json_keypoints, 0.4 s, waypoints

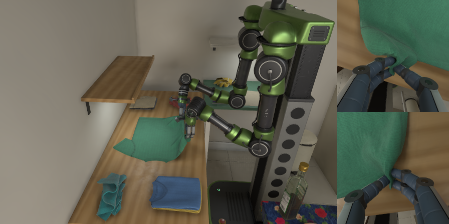R 441 -185 56, 3 0 -100, -9 -100 0, 0, tips 0 -12 145, 12 5 147, -12 4 147. L 393 68 89, 6 0 -100, 29 -96 1, 0, tips 0 8 145, 12 -5 147, -12 -5 146. Base. Camera 395 1179 891, 8 -86 -51, -100 -9 -1
{"right": {"points": [437.2, -184.6, 175.4, 441.9, -175.0, 55.5, 440.1, -194.9, 55.5], "thumb": [0.0, -12.4, 145.4], "index": [11.5, 5.1, 146.9], "middle": [-11.5, 3.8, 147.3]}, "left": {"points": [386.5, 67.8, 208.4, 396.1, 58.5, 88.7, 390.3, 77.7, 88.4], "thumb": [0.0, 8.5, 145.5], "index": [11.5, -4.9, 147.2], "middle": [-11.5, -4.7, 146.2]}, "base": [0.0, 0.0, 0.000]}

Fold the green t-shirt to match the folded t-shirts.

{"right": {"points": [458.0, -185.9, 187.8, 461.3, -176.0, 67.9, 459.5, -195.9, 67.9], "thumb": [0.0, 12.6, 132.1], "index": [11.5, -14.2, 136.6], "middle": [-11.5, -17.4, 135.6]}, "left": {"points": [427.0, 68.6, 230.0, 438.3, 59.0, 110.5, 435.7, 78.9, 110.4], "thumb": [0.0, -16.1, 131.4], "index": [11.5, 15.6, 136.5], "middle": [-11.5, 13.5, 136.9]}, "base": [-0.7, 0.1, 0.000]}
